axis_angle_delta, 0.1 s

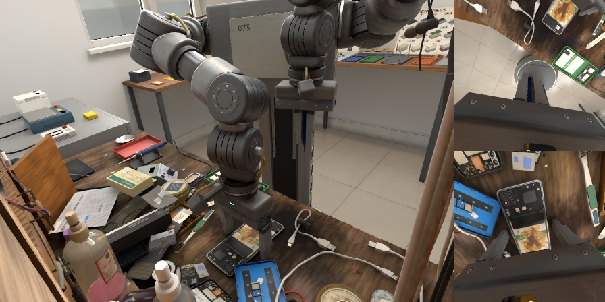R 549 55 13, 0 0 -100, -41 -91 0, 90. L 370 140 157, 0 0 -100, -9 -100 0, 8. Base. Camera 912 215 425, -80 -39 -47, -38 92 -11

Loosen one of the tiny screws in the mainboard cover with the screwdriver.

right position: 0.0 0.0 0.0; gripper: 8.3
left position: 0.0 0.0 0.0; gripper: 0.0
base: 0.0 0.0 0.0
